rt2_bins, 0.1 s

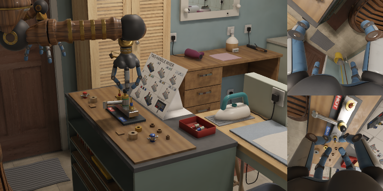R 649 1 199, 1 0 -100, 93 -37 1, 42, tips 0 -31 178, 31 0 179, 0 31 178, -31 0 179. L 342 486 283, 0 0 -100, 0 -100 0, 195, tips 0 110 179, 110 0 179, 0 -110 179, -110 0 179. Base. Camera -133 -1830 884, 40 85 -35, 90 -43 -1

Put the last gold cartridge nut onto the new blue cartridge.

0 127 110 126 127 128 154 200 128 128 128 128 128 128 128 128 128 128 128 128 128 128 128 128 128 128 0 128 128 128 128 128 128 128 128 128 128 128 128 128 128 128
